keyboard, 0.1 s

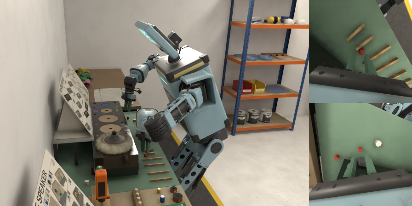R -173 757 1931, -9 99 -10, 69 -1 -73, 27. L -26 793 1409, 0 100 1, 77 1 -64, 24. Base. Camera 835, 1 34 94, 100 -3 0

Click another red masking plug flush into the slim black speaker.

L> f4 s2
